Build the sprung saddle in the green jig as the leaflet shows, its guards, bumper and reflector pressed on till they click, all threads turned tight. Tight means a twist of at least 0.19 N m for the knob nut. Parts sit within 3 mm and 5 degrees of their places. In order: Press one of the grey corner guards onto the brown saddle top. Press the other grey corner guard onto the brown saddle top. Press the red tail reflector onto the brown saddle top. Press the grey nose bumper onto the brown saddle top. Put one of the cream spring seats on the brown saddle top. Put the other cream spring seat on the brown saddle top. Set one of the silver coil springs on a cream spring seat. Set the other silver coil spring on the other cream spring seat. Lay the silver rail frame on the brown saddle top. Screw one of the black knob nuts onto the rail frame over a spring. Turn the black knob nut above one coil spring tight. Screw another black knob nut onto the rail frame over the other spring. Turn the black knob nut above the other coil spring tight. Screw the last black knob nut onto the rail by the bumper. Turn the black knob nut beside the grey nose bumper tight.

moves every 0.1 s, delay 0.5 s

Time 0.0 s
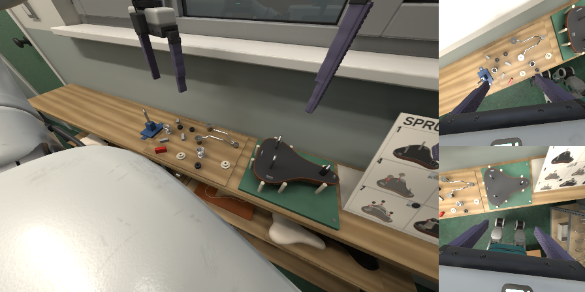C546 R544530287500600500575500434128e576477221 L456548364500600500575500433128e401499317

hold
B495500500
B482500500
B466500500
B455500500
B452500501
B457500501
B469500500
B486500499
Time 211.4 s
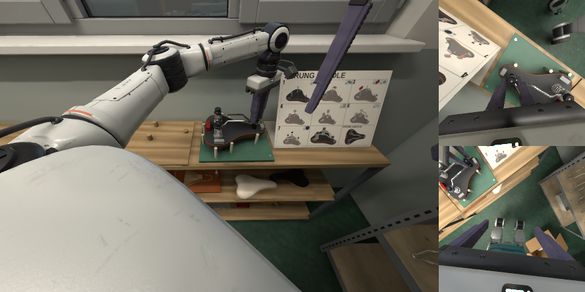C546 R544530287500600500575500433128e576477221 L533587371500600500426500432030e464530342

L500500500501444500500
L500499500500443501500
L500500500500443500500e501498500
L500500500500444500500
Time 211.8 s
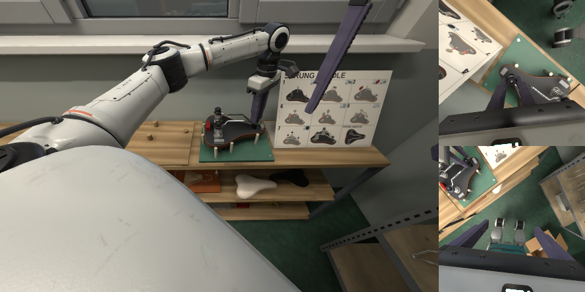C546 R544530287500600500575500433128e576477221 L533587371500600500446500416030e464531342

L500499500500444500500
L500500500500443500500
L500500500500443500500e500498500
L500500500500444500500
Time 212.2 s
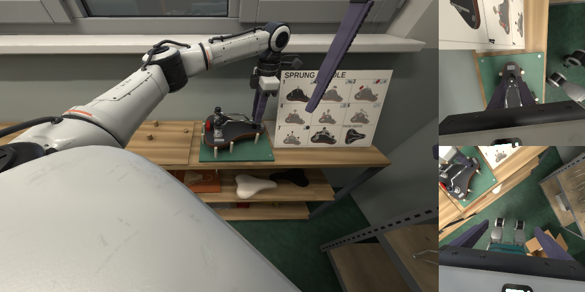C546 R544530287500600500575500434128e576477221 L533587371500600501540501408030e464530342

L500500500500444500500
L500501500500444500500
L500500500500443500500e500499500
L500500500500443500500
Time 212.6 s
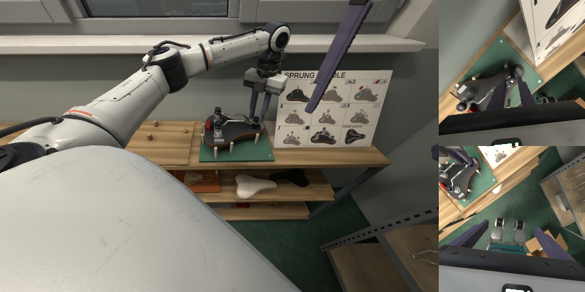C546 R544530287500600500575500433128e576477221 L533587371500600500596500472030e464530342

L500499500501444500500
L500500500501444500500
L500500500500443500500e500498500
L500500500500456500500
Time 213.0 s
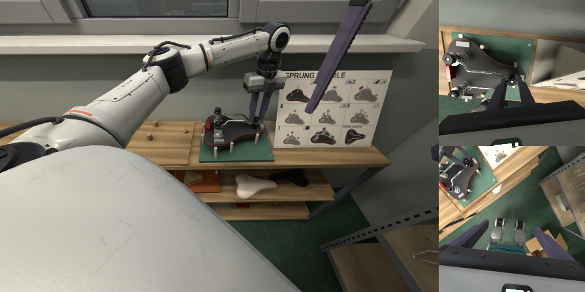C546 R544530287500600500575500433128e576477221 L533587371500600500583500555030e465530342

L501500500500480500500
hold
L500500500
hold
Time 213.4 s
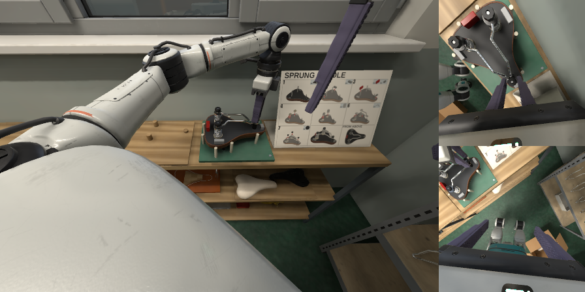C546 R544530287500600500575500434128e576477221 L533587371499600500514500599030e465531341

hold
L500500500500500500470
hold
hold
hold
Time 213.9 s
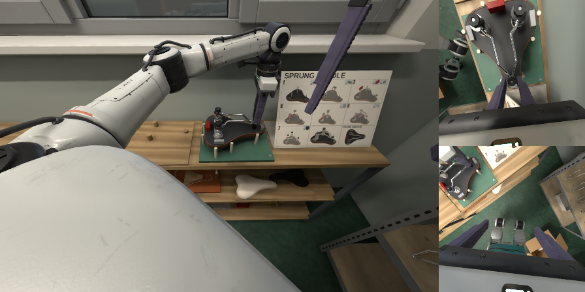C546 R544530287500600500575500433128e576477221 L533587371499600500504500600030e465531341

hold
hold
L500500500500504500500
L500500500500524500500
L500500500500546499500
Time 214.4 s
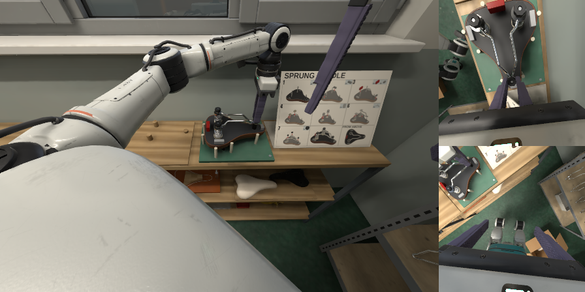C546 R544530287500600500575500433128e576477221 L533587371499600500504500600022e465531341

L500500500500555499500
L500500500500556500500e500498500
L500500500500556500500
L500500500500557500500
L500500499500557500500
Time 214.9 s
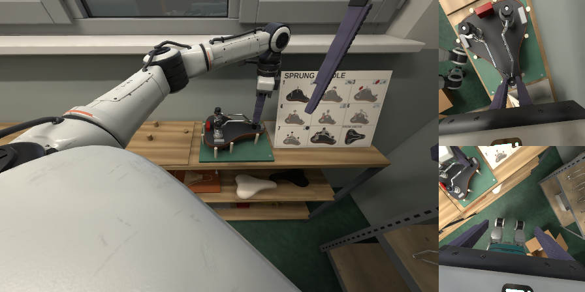C546 R544530287500600500575500433128e576477221 L533587371500600500540500592022e465531342

L499500499500556500500e498497500
L499500500500556500500
L499500500500557500500
L499500500500557500500
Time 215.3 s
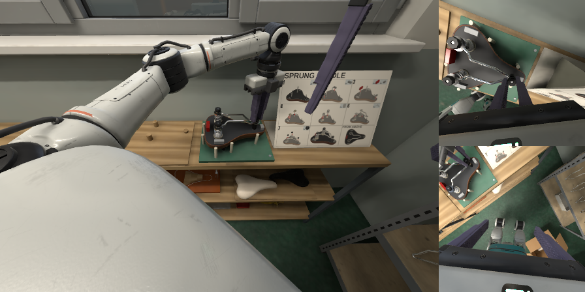C546 R544530287500600500575500433128e576477221 L533587371500600500596500528022e465531342

L499500501500556500500e499498500
L499500501500556501500
L499500500500556501500
L499500500500557500500
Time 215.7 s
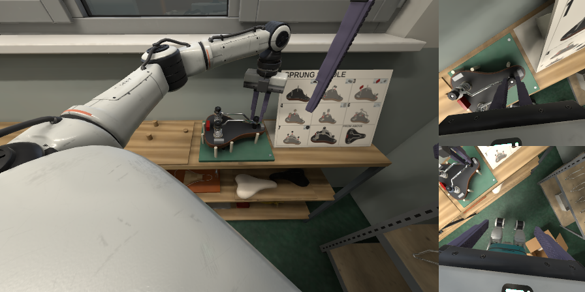C546 R544529287500600500575500433128e576477221 L533586370500600500583500445022e464530342

L499500500500557500500e498498500
L499500500500556501500
L499500500500552500510
L499500500500533500508
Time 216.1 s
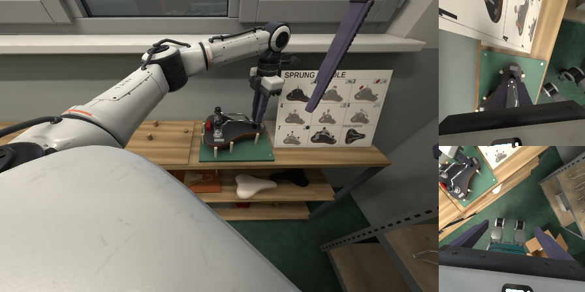C546 R544530287500600500575500433128e576477221 L533586371500600500501500400022e464530341

hold
hold
hold
hold
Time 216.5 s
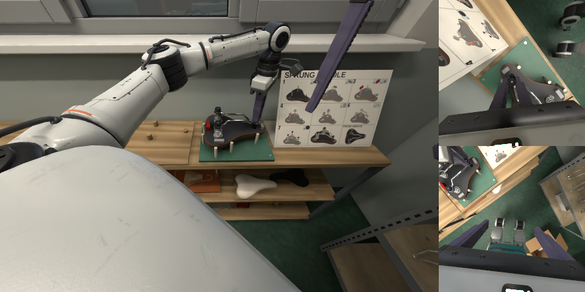C546 R544530287500600500575500433128e576477221 L533587370500600500433500426022e464530342

L500500500500496500500
L500500500500476500500
L500500500500454500500e500497500
L500500500500445500500
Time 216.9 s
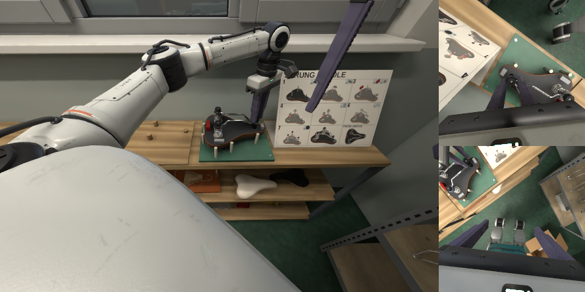C546 R544530287500600500575500433128e576477221 L533587370500600500426500432030e464530342

L500499500500444500500
L500500500500444500500
L500500500500443500500e500500500
L500500500500443500500
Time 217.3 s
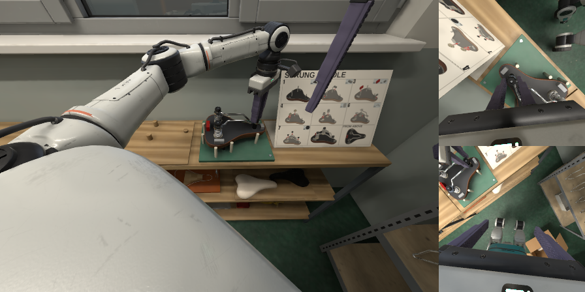C546 R544530287500600500575500434128e576477221 L533587370500600500465500406030e464530342

L500500500500444500500
L500500500500444500500e501498500
L500500500500443500500
L500500500500443500500
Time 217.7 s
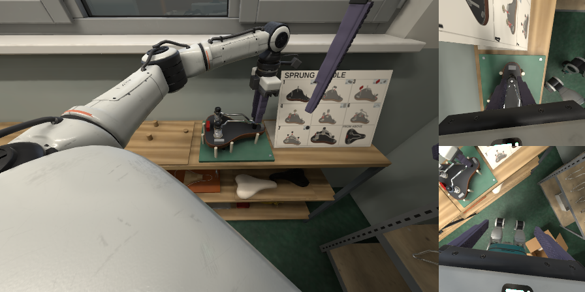C546 R544530287500600500575500433128e576477221 L533587370500600500540500408030e464531342

L500500500500444500500
L500500500500444500500e501498500
L500500500500444500500
L500500500500443500500
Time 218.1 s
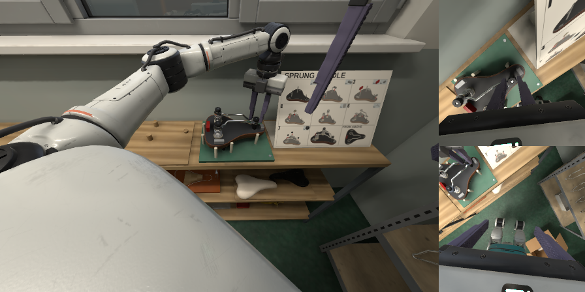C546 R544530287500600500575500433128e576477221 L533587371500600501596500472030e464530342

L501500500500443499500
L500500500501444500500e499498500
L500500500500448500500
L500499500500468500500
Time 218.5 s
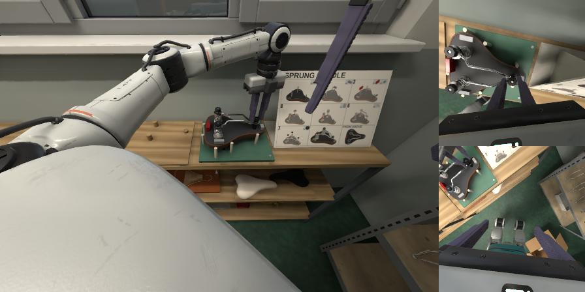C546 R544530287500600500575500433128e576477221 L533587371499600500584500555030e465530342

L500500500500489500500
hold
hold
L500500500500500500470
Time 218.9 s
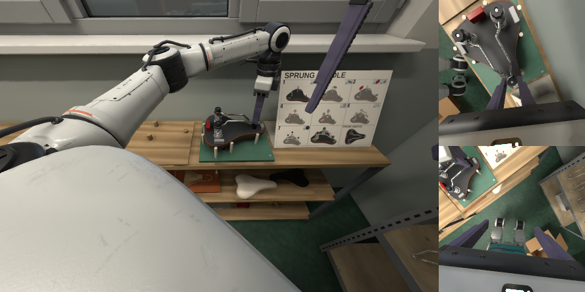C546 R544530287500600500575500433128e576477221 L533587371500600500508500600030e465530342

hold
hold
hold
hold
hold
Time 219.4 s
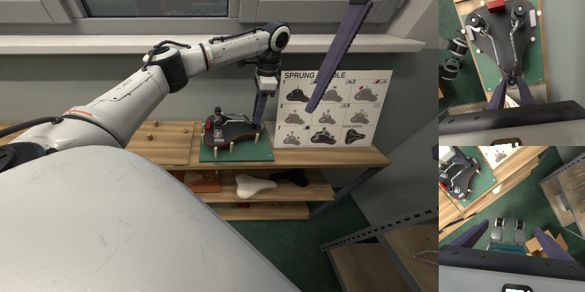C546 R544530287500600500575500433128e576477221 L533587371500600500504500600030e465531342

L500500500500504500500
L500500500500524500500
L500500500500546500500
L500500500500554500500e500498500
L500500500500555500500
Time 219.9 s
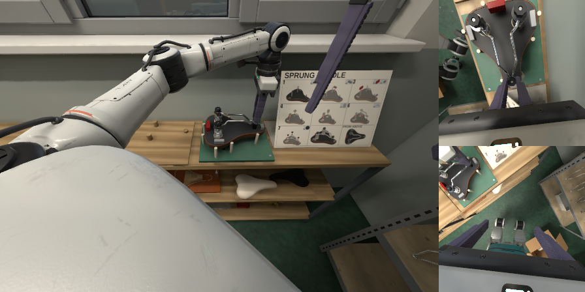C546 R544530287500600500575500433128e576477221 L533587371500600500504500600022e465531342

L500500500500556500500
L500500500500556500500
L500500499500556500500e498498500
L499500499500556500500
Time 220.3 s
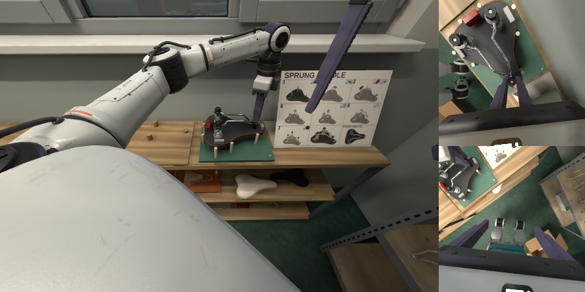C546 R544530287500600500575500433128e576477221 L533587371500600500558500582022e465530341

L499500500500556500500
L499500500500555500500
L499500500500555501500e501499500
L499500500500552501500
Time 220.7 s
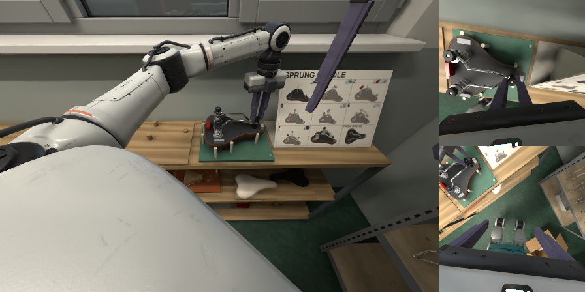C546 R544530287500600500575500434128e576477221 L533587371500600500600500509022e464530342

L499500501500533501500
L499500501500512500500
L499500501500503500500
hold
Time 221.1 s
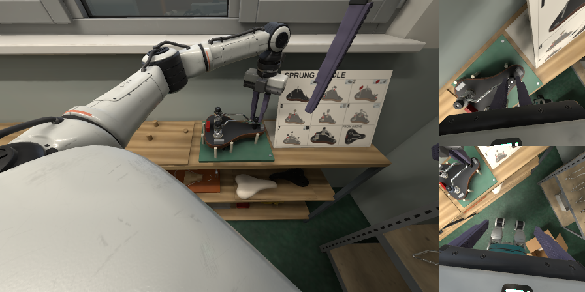C546 R544530287500600500575500434128e576477221 L533587370500600500572500431022e464531342

L499500501500502500510
L499500501500502500508
hold
hold
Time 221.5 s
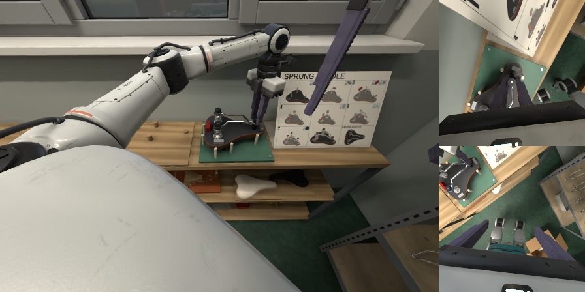C546 R544531287500600500575500433128e576477221 L533588370500600500551500414022e464532342

L500499499
L500492496
L500483489
L501476473e493487500
L501474457
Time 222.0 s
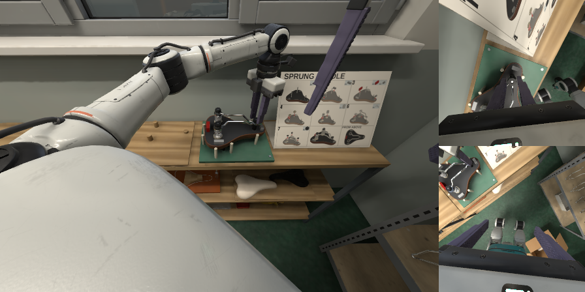C546 R544531287500600500575500433128e576477221 L533588371500600500549500413031e464532342

L501474448
L501477448e498487499
L500484461e499483498
L500490475e500487498
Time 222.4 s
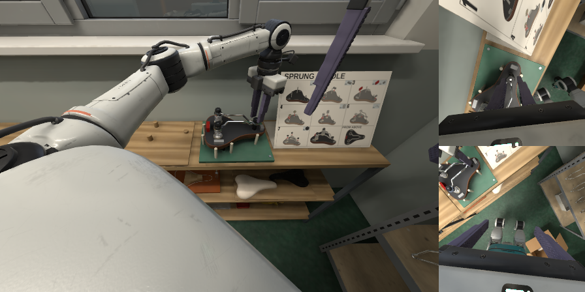C546 R544531287500600500575500433128e576478221 L533583367500600500549500413030e463528342

L500495487
hold
hold
hold
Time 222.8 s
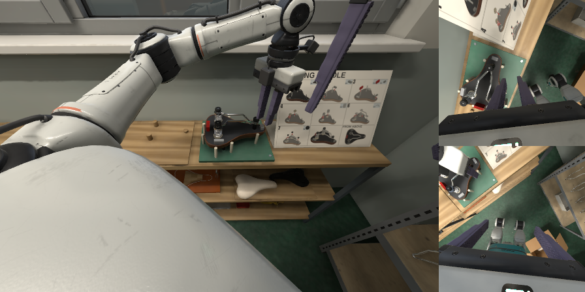C546 R544530287500600500575500434128e576477221 L533571345500600501549501413030e460522341

hold
hold
hold
hold
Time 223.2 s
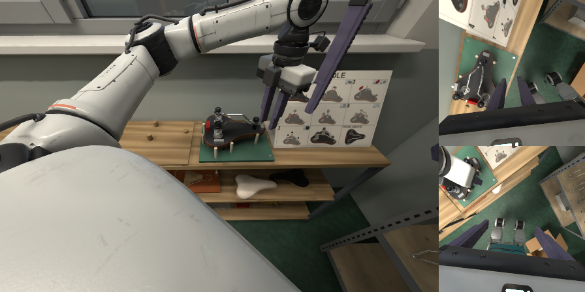C546 R544530287500600500575500433128e576477221 L533569341500600500549500413030e460520341

hold
hold
hold
hold
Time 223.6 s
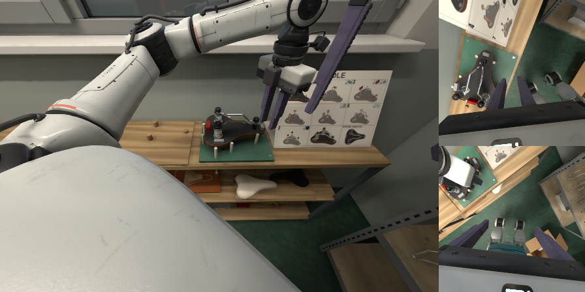C546 R544530287500600500575500433128e576477221 L533569340500600500549500413030e460520341

hold
hold
hold
hold
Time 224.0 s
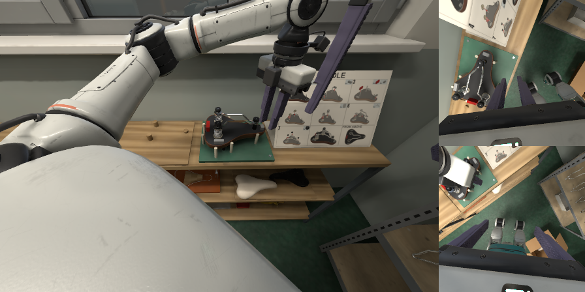C546 R544530287500600500575500433128e576477221 L533570340500600500549500413030e460520341

done
